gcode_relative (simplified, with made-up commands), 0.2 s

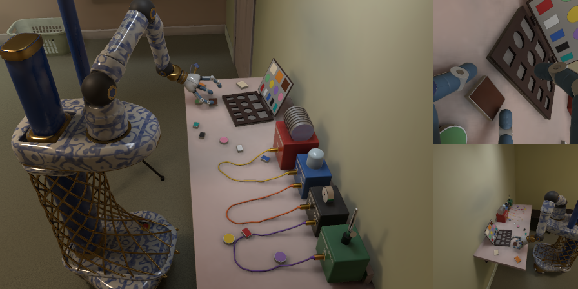R 380 453 50, 83 14 -54, 41 -81 42, 75, tips 0 -45 147, 39 23 147, -39 22 147. Base. Camera 573 -1028 1002, -9 76 -65, 99 12 0

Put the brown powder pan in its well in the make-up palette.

G91 G1 X1.6 Y-7.1 Z-4.4 A0.5 B0.1 C0.7 S74.9
